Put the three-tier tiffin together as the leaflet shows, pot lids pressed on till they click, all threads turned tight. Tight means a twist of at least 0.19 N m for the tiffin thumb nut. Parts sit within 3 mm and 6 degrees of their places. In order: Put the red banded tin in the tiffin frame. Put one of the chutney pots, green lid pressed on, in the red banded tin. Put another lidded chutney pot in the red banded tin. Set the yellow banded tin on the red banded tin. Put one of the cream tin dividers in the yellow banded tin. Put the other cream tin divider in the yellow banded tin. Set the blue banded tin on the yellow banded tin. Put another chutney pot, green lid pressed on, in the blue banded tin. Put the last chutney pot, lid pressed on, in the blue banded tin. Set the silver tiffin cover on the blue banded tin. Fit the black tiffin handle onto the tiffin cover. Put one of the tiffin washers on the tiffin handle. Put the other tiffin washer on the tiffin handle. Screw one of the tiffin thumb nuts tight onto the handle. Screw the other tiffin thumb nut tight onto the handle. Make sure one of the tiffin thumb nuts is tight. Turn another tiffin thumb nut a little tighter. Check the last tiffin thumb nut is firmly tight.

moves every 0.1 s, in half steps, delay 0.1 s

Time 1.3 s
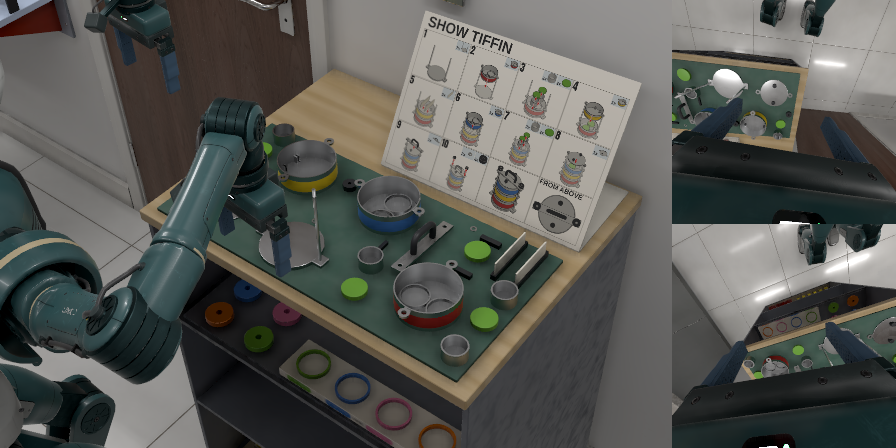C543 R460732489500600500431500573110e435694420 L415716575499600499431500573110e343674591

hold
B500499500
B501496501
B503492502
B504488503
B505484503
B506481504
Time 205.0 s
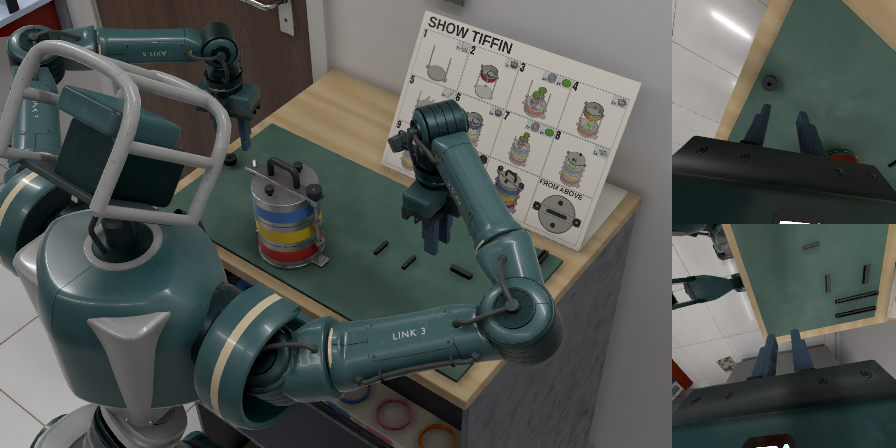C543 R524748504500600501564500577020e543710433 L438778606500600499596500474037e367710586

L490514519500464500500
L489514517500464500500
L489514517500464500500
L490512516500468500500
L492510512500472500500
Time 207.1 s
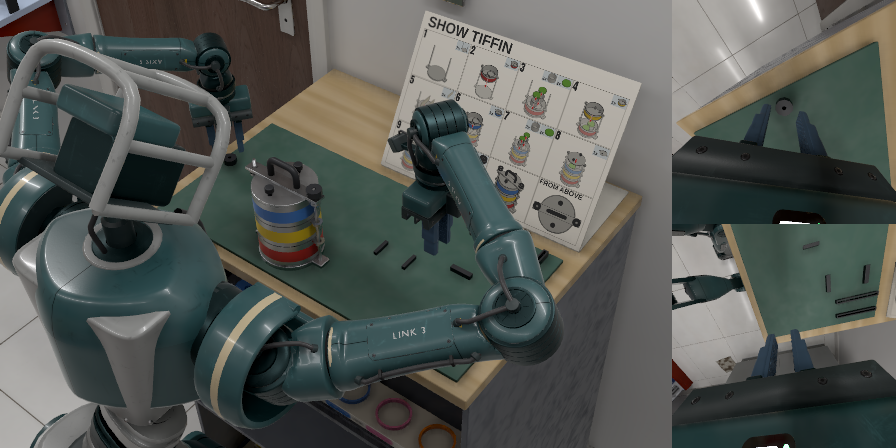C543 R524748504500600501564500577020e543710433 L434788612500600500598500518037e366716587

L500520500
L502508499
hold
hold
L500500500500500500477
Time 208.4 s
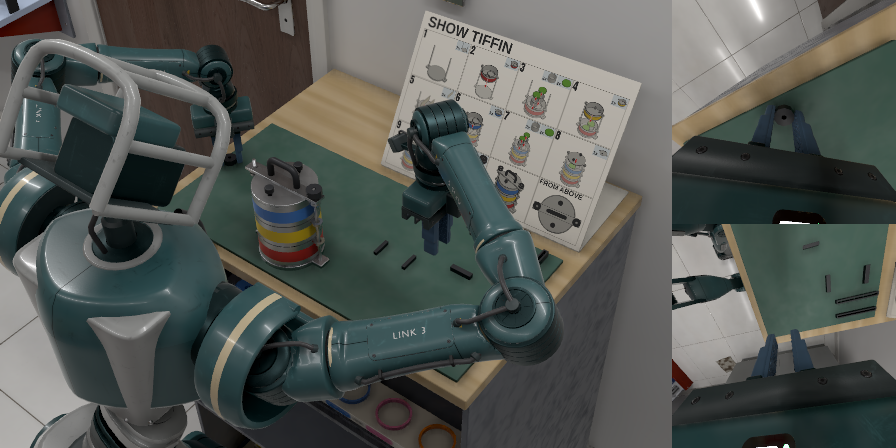C543 R524748504500600501564500577020e543710433 L434792612500600500598500518025e366717587

L500468497500498500500
L506446482500492500500
L513432463500486500500
L520428446500480500500
L524434435500474500500
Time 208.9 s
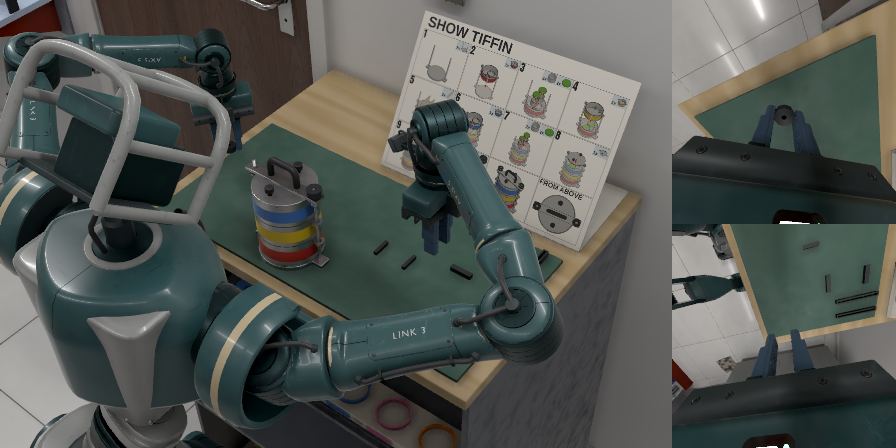C543 R524748504500600500564500577020e543710433 L437777605500600500596500528025e365711586

L527438430498472501500
L527440427498472501500e518456487
L527440427500472500500
L526440426499470498500
L526440428497470500500
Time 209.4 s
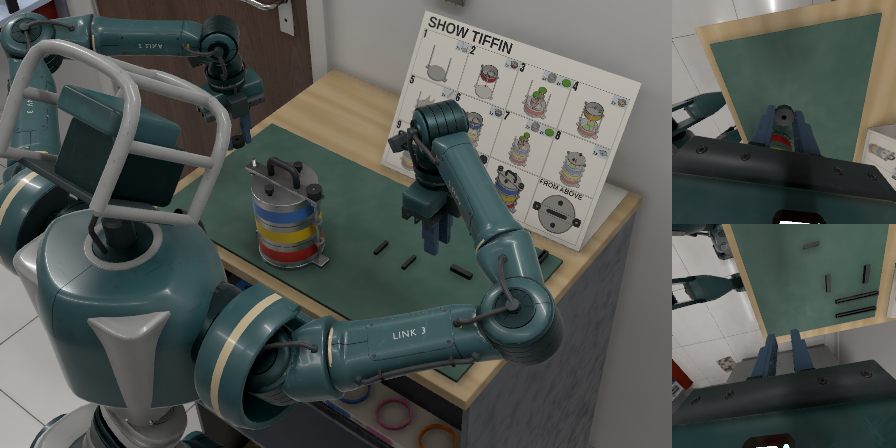C543 R524748504500600500564500577020e543710433 L444760586500600500585499553025e369701582

L526442428498472501500
L526444431498474501500
L522450437500474500500
L520472446499478498500
L517492455499482498500
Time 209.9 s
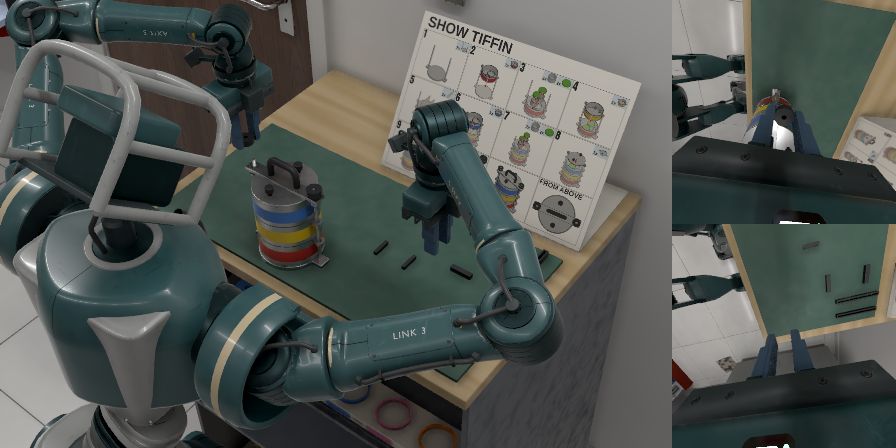C543 R524748504500600501564500577020e543710433 L451747568500600500569500572025e377691578

L513504468498486501500
L509508479498492501500
L504508489499496498500
hold
L500500500500500500500
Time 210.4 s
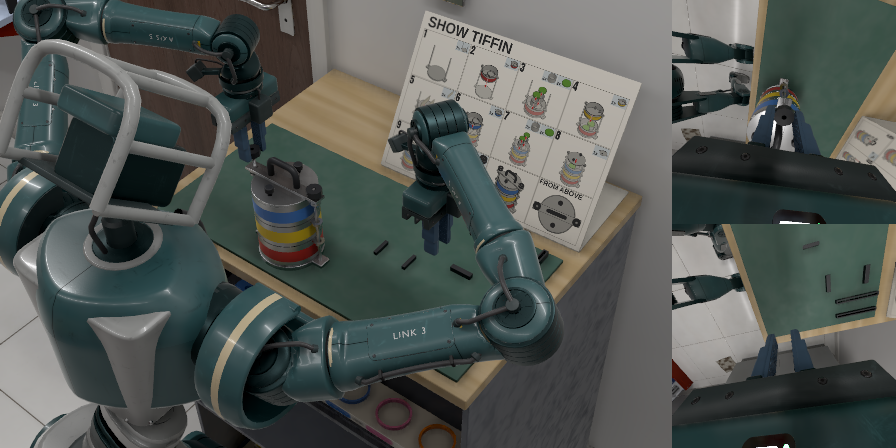C543 R524748504500600501564500577020e543710433 L453748563500600499564500577025e379689577

hold
hold
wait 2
L500504500
L500508500
L500508500
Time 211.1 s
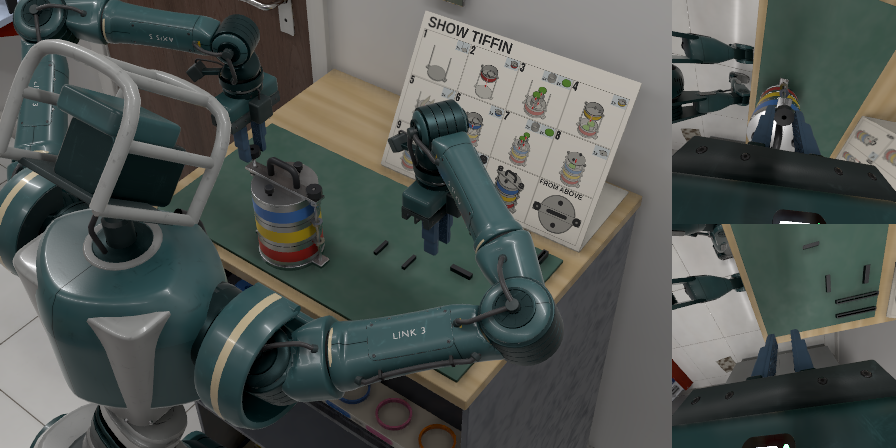C543 R524748504500600501564500577020e543710433 L453749563500600500564501577025e380689577

L500508500
L500508500
L500508500
L500508500
L500506500
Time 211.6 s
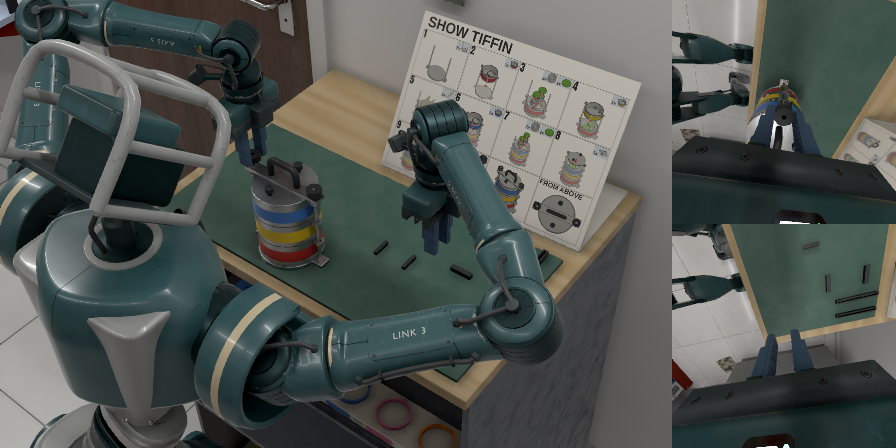C543 R524748504500600501564500577020e543710433 L453751563500600500564501577025e380690577

L500506500
L500508500
L500508500e500496497
L500506500
hold
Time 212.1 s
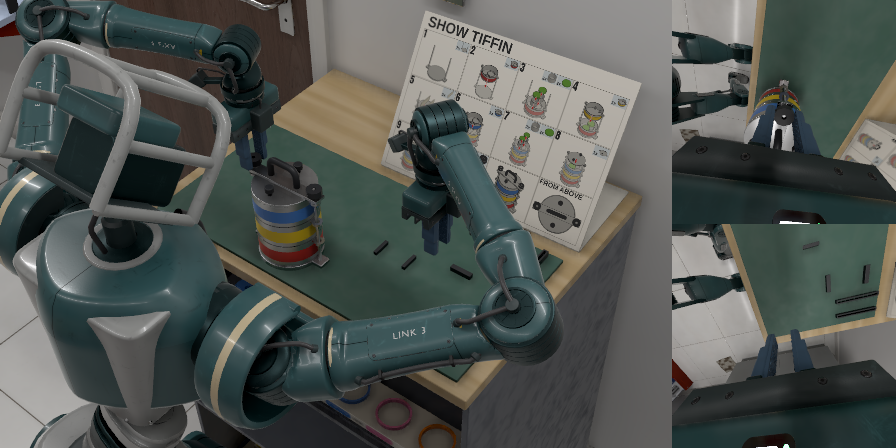C543 R524748504500600501564500577020e543710433 L453753563500600500564500577025e380690577

L500500500
hold
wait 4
L500500500500544500500
L500502500500588500500
L500502500500602500500
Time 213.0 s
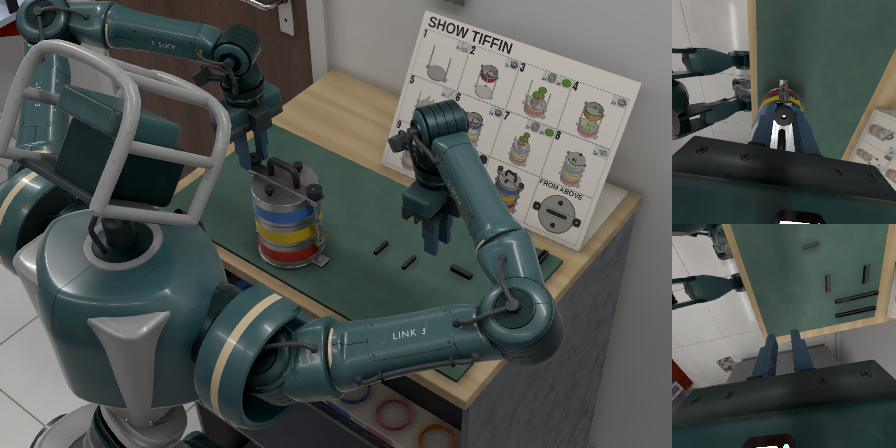C543 R524748504500600501564500577020e543710433 L453753563500600499590501544025e380692579

L500502500500604500500
L500502500500604500500
L500502500501604502500e503518510
L500502500503604500500
L500502500500604500500
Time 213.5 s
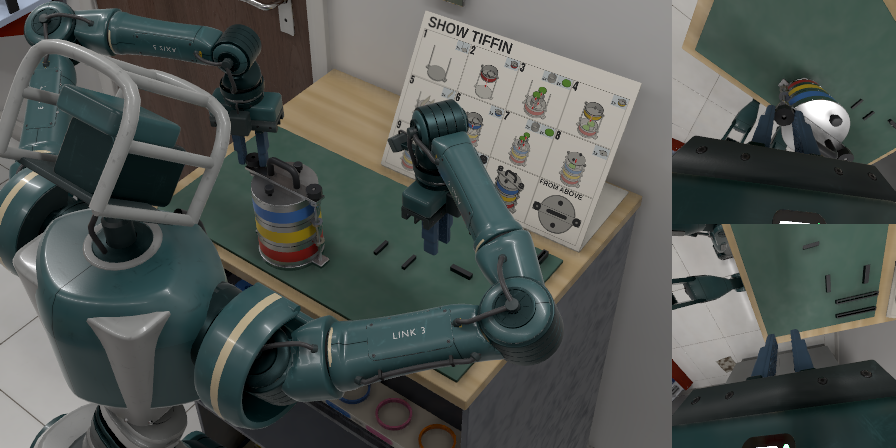C543 R524748504500600501564500577020e543710433 L453753563500600500586500449025e381699582

L500502500500604500500
L500502500500604500500e504516507
L500502500500604500500
L500502500500604500500
L500502500501604502500
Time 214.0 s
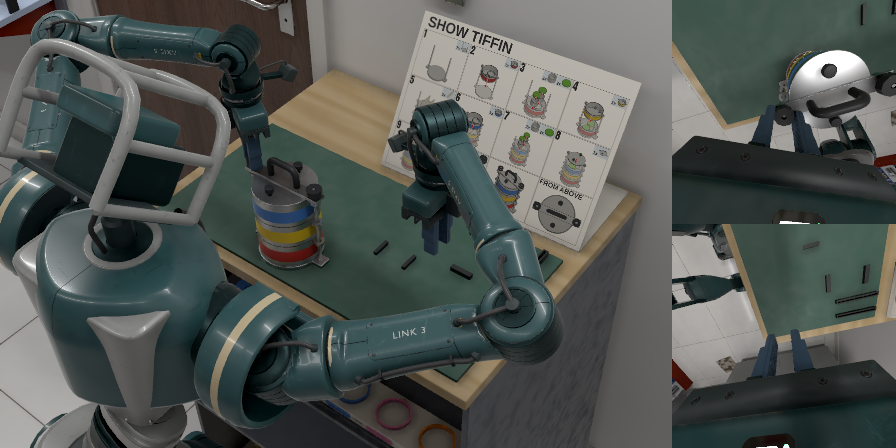C543 R524748504500600501564500577020e543710433 L453753563500600499515499401025e381704585

L500502500501604502500
L500502500500604500500e504514505
L500502500500604500500
L500502500500604500500
L500502500500604500500
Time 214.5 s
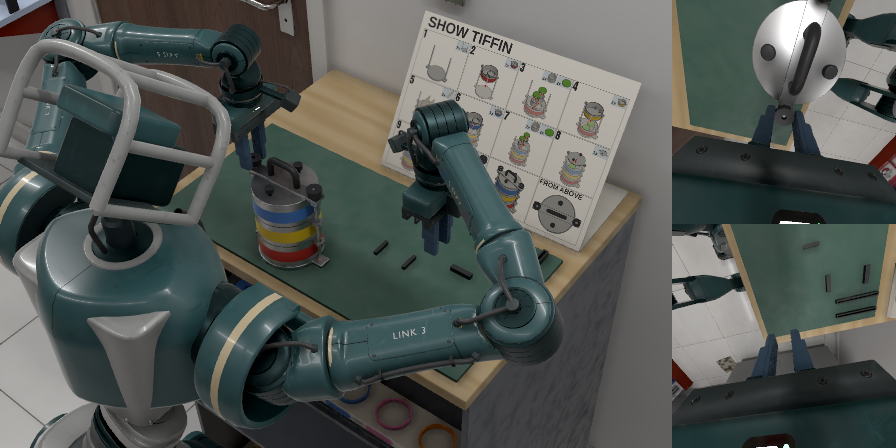C543 R524748504500600501564500577020e543710433 L453753563500600499426499433025e383709586

L500502500503604500500e505514503
L500502500502604499500
L500502500500604500500
L499502498500604500500
L499502498500604500500e504510502
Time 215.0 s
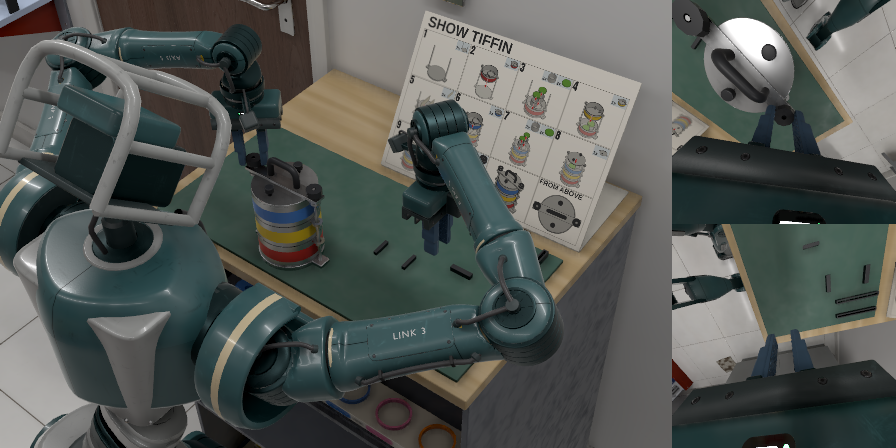C543 R524748504500600501564500577020e543710433 L453753563500600499406500534025e384714588

L500502500500604500500
L499502498500604500500e504508502
L499502498501604502500e502494499
L499502498501604502500
L499502498500598500500e501506502
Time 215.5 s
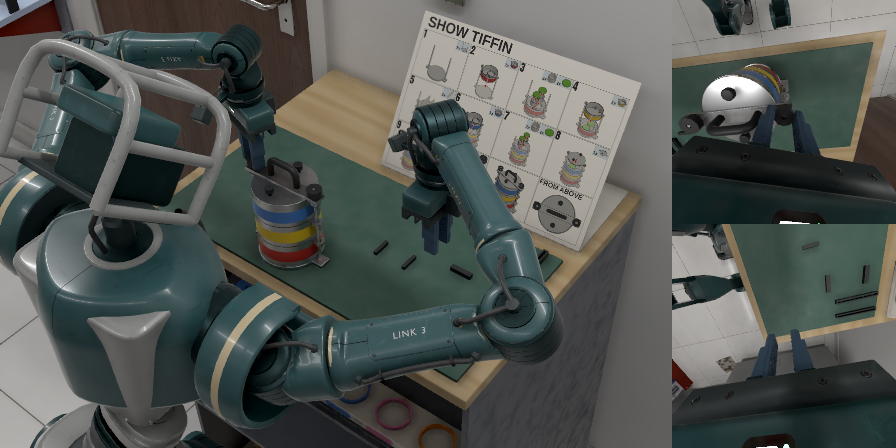C543 R524748504500600501564500577020e543710433 L453753563500600499467500594025e385715588

L499502498500562500500
hold
hold
hold
L500500500500500500500
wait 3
L500500500500494500510
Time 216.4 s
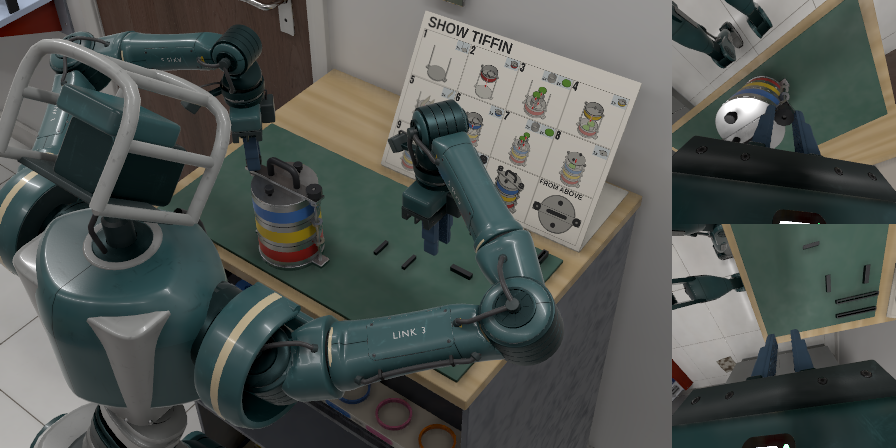C543 R524748504500600501564500577020e543710433 L453753563500600499494501600025e385716588

L500502500500482500507
L500502500500448500500
L498500501500414500500
L498500501500400500500e496482495
L500500500500398500500
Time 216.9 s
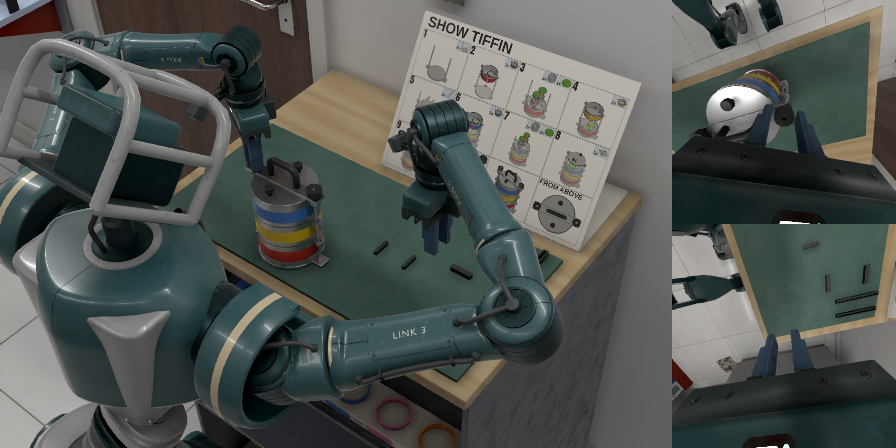C543 R524748504500600501564500577020e543710433 L453753563500600500441500581032e384713588

L500500500500398500500
L500500500499396498500e493482495
L500500500499396498500
L499498498500396500500
L500500500500398500500
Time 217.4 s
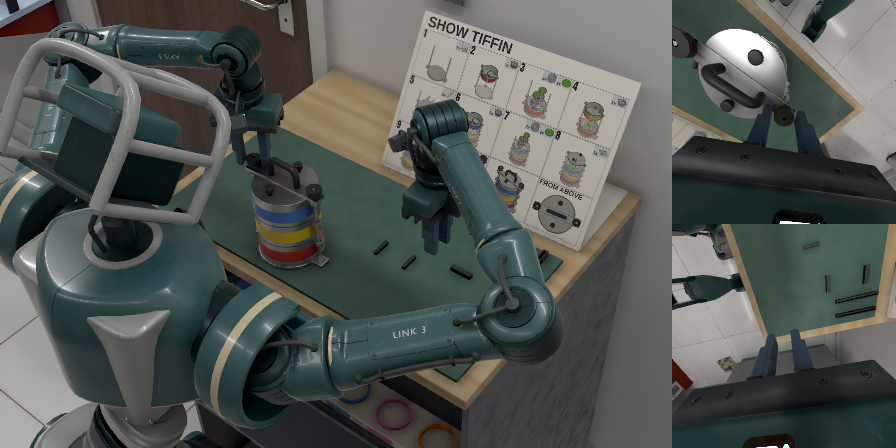C543 R524748504500600501564500577020e543710433 L453753563499600500400500506032e383709586

L500500500499398498500e492482494
L500500500499396498500
L499498498500396500500
L500500500500398500500
L500500500500398500500e495478491
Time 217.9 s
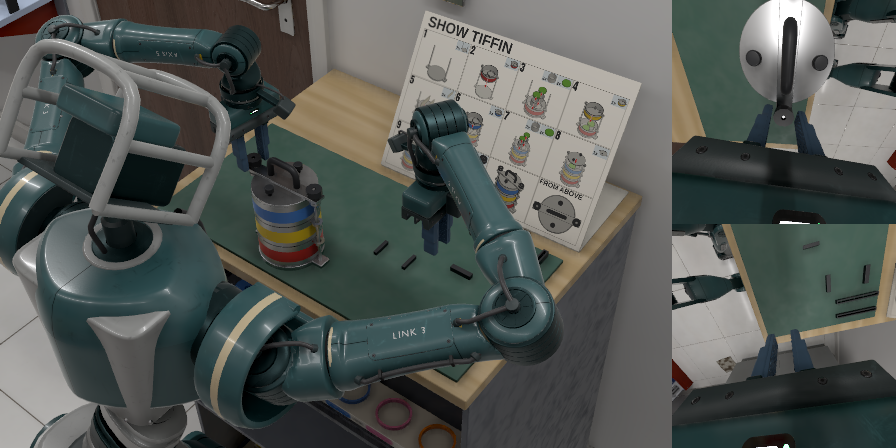C543 R524748504500600501564500577020e543710433 L453753563499600500439499420032e382705585

L500500500500398500500
L502500499500396500500
L502500499499396498500
L500500500499396498500e494476490
L500500500500398500500
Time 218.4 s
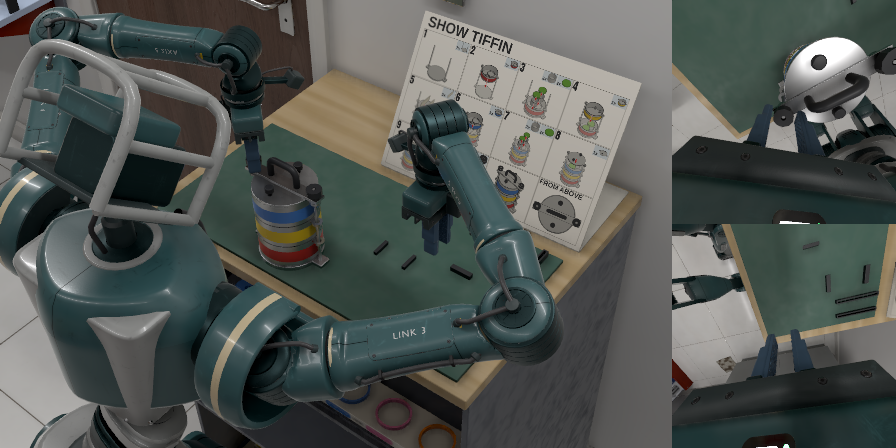C543 R524748504500600501564500577020e543710433 L453753563500600499542499409032e380699582

L500500500500398500500
L500500500500398500500
L500500500500398500500e498476486
L502498499500396500500
L500498500500396500500
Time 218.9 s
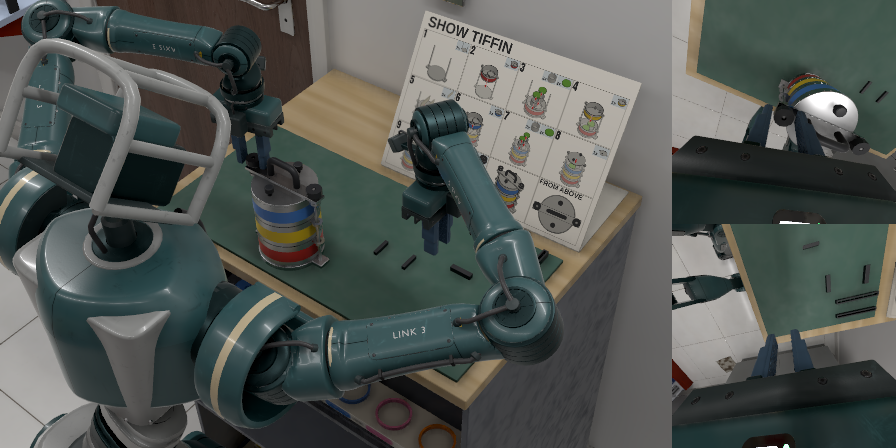C543 R524748504500600500564500577020e543710433 L453753563500600500597500474032e380693579

L500500500500398500500
L500502500500398500500e499472483
L500500500500398500500
L500498500500404500482
L500500500500436500500
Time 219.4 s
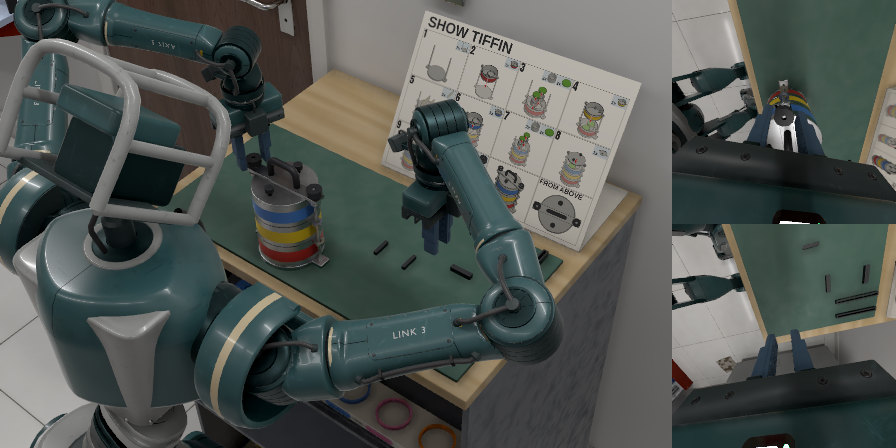C543 R524748504500600501564500577020e543710433 L453753563499600500576501565032e380686575

L500500500500480500500
L500500500500538500500
L500500500500584500500
L500500500500602500500
L500500500500604500500e499522514
